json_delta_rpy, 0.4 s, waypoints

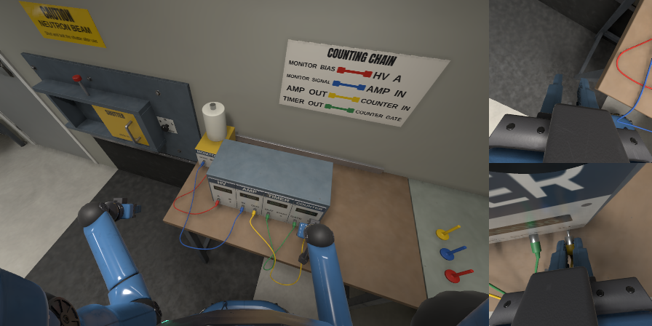R 405 -253 59, 42 -13 -90, -30 -95 0, 13. L 477 426 105, 50 0 -86, -1 -100 0, 26. Base. Head 0 52. Camera 97 -14 876, 62 1 -79, 0 -100 -1

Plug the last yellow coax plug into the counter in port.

{"right": {"position": {"x": 8.9, "y": -2.7, "z": 0.1}, "grip": 0.00}, "left": {"position": {"x": 0.2, "y": -0.2, "z": -0.1}}, "base": {"forward": 0.3, "left": -0.1, "turn_left": 0.0}, "head": {"pan": 0.0, "tilt": 0.1}}
